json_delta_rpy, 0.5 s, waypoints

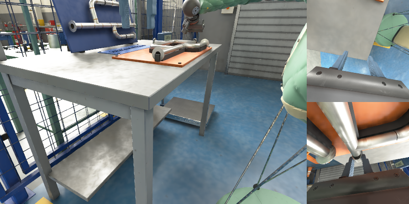R 649 -443 854, 11 -63 -77, 99 17 -1, 24. L 484 239 941, 0 0 -100, -99 -17 0, 60. Camera 182 568 943, 55 -72 -43, -79 -61 1

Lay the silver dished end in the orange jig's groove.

{"right": {"position": {"x": -0.6, "y": 1.5, "z": -7.7}, "rotation": {"roll": 0.1, "pitch": 0.0, "yaw": 0.1}, "grip": 0.32}, "left": {"position": {"x": -0.3, "y": 0.3, "z": 0.1}, "rotation": {"roll": -0.1, "pitch": 0.0, "yaw": 0.0}}}
